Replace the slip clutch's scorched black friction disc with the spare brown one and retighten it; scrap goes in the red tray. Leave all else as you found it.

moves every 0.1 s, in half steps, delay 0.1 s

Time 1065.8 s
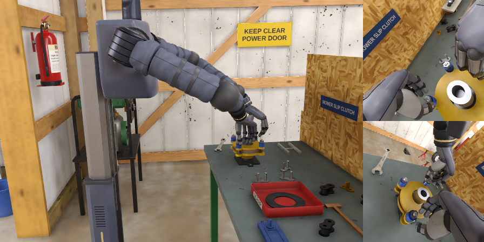C514 R568610587499600500566500575017t515531625i521563625m504563625r488563622l472565610e534542492 L591609620500600500410500545022t519474625i521437625m504437625r487437622l472435610e515524674

L503500504t498497499r500499500
Ri500501500
hold
hold
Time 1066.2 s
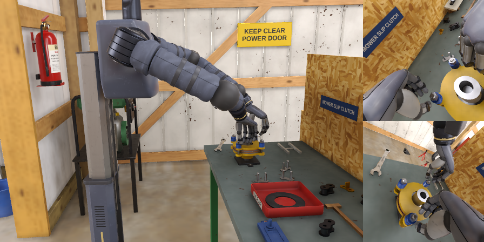C514 R569610588499600500566500575017t515531625i521563625m504563625r488563622l472565610e535542493 L593609621501600500411501545017t515469624i521437625m504437625r487436622l472435610e515522675

hold
R500500502 L498500502
L498500502
hold
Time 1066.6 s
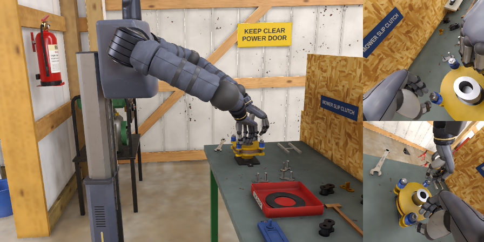C514 R569610588499600500566500575017t515531625i521563625m504563625r488563622l472565610e535542493 L592609621501600500411501545017t515469624i521437625m504437625r487436622l472435610e515522675

hold
R465500530 L483500508
R434498557 L468500511
R429498539 L461500490
